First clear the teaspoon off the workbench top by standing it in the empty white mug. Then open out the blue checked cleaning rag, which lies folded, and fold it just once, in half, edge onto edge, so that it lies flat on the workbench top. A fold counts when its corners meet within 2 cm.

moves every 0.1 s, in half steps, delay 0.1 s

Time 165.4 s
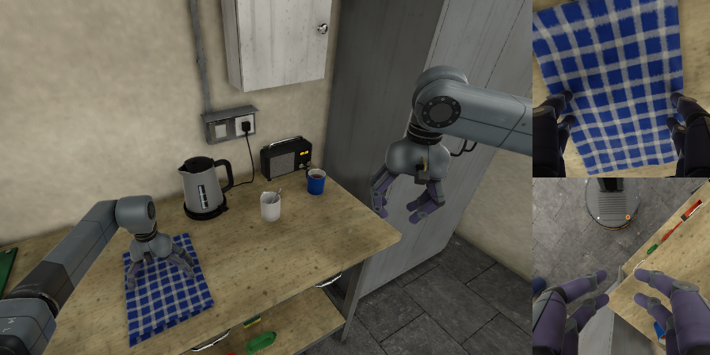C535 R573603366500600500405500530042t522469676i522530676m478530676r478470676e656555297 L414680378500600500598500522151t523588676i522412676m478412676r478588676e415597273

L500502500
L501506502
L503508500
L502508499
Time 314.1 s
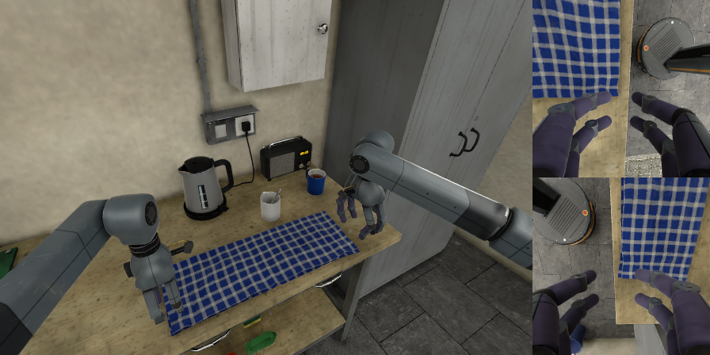C535 R567650402500600500454500589061t522452676i522532676m478532676r478452676e634603318 L437654339506599488546487412031t522525676i522475676m478475676r478525676e424580241

hold
hold
hold
hold
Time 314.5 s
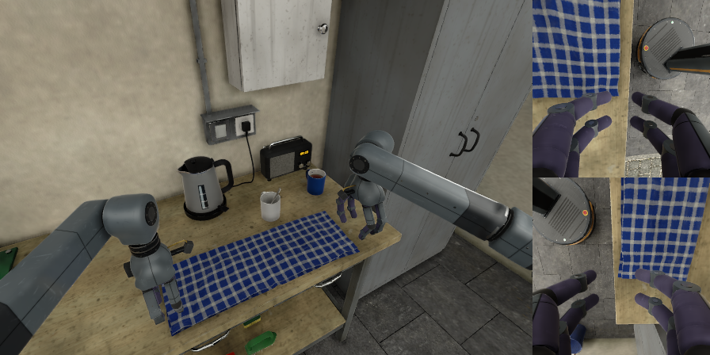C535 R567650402500600500454500589061t522452676i522532676m478532676r478452676e634603318 L436654339506599488546487412031t522525676i522475676m478475676r478525676e424580241

done
